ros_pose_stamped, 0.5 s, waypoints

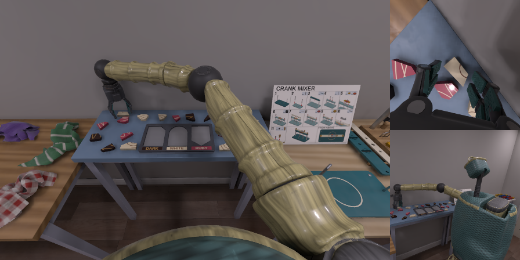R 912 164 34, 0 0 -100, 31 -95 0, 69. Head -16 44. Camera 130 -23 566, 69 -20 -69, -28 -96 0
pose: {position: {x: 0.9121, y: 0.1636, z: 0.0336}, orientation: {x: 0.987, y: 0.159, z: 0.001, w: 0.000}}
gripper: {position: 0.0694}
head: {pan: -0.281, tilt: 0.763}

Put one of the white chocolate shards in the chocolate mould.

pose: {position: {x: 0.9122, y: 0.1637, z: 0.0259}, orientation: {x: 0.987, y: 0.159, z: 0.001, w: 0.000}}
